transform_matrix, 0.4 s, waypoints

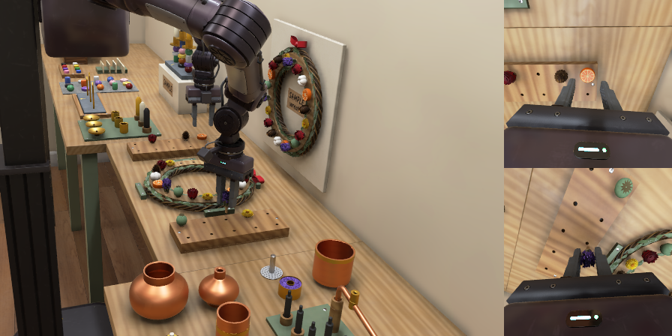R 333 -234 78, 1 0 -100, -59 81 0, 24. L 436 304 87, 0 0 -100, 100 -8 0, 44. Base. Camera -73 -1307 664, 37 84 -40, 93 -37 7
right matrix: -0.809 -0.587 0.006 0.333 -0.587 0.809 0.004 -0.234 -0.007 0.000 -1.000 0.078; gripper: 0.024
left matrix: 0.078 0.997 0.003 0.436 0.997 -0.078 -0.002 0.304 -0.002 0.003 -1.000 0.087; gripper: 0.044
base: 0.000 0.000 0.000

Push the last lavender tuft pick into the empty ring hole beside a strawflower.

right matrix: -0.829 -0.560 0.004 0.330 -0.560 0.829 0.002 -0.176 -0.004 -0.001 -1.000 0.122; gripper: 0.000
left matrix: 0.077 0.997 0.004 0.436 0.997 -0.077 -0.003 0.304 -0.002 0.004 -1.000 0.087
